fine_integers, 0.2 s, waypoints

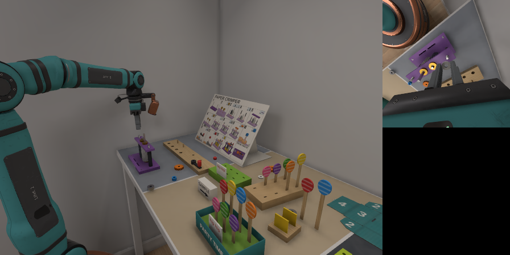R 541 156 967, 0 0 -100, 65 76 0, 21. Base. Camera -48 -721 1281, 71 63 -31, 66 -75 -4
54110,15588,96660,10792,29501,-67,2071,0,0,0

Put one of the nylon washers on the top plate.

54190,16049,95167,10738,29552,12,1379,3,1,1
